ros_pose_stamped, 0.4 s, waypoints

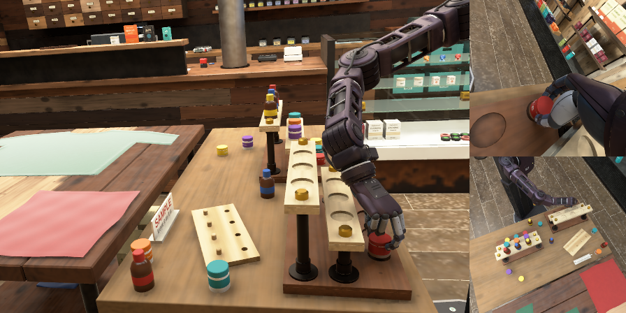R 515 70 62, 1 0 -100, -13 99 0, 34, tips 13 15 104, 20 60 105, 5 62 105, -9 36 47, -18 35 42. Base. Camera 987 562 477, -33 -88 -34, -92 38 -7
pose: {position: {x: 0.5147, y: 0.0700, z: 0.0618}, orientation: {x: -0.066, y: 0.998, z: 0.000, w: 0.006}}
gripper: {position: 0.0336}
thumb: {thumb_x: 0.0126, thumb_y: 0.0148, thumb_z: 0.1044}
index: {index_x: 0.0200, index_y: 0.0601, index_z: 0.1050}
middle: {middle_x: 0.0047, middle_y: 0.0617, middle_z: 0.1051}
ring: {ring_x: -0.0087, ring_y: 0.0357, ring_z: 0.0470}
little: {little_x: -0.0184, little_y: 0.0352, little_z: 0.0424}
base: {forward: 0.0000, left: 0.0000, turn_left: 0.000}

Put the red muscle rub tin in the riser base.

pose: {position: {x: 0.5155, y: 0.0698, z: 0.0581}, orientation: {x: -0.065, y: 0.998, z: -0.001, w: 0.007}}
gripper: {position: 0.0188}
thumb: {thumb_x: 0.0133, thumb_y: 0.0338, thumb_z: 0.1004}
index: {index_x: 0.0189, index_y: 0.0511, index_z: 0.1031}
middle: {middle_x: 0.0053, middle_y: 0.0516, middle_z: 0.1021}
ring: {ring_x: -0.0089, ring_y: 0.0351, ring_z: 0.0470}
little: {little_x: -0.0181, little_y: 0.0352, little_z: 0.0423}
base: {forward: 0.0002, left: 0.0000, turn_left: 0.000}
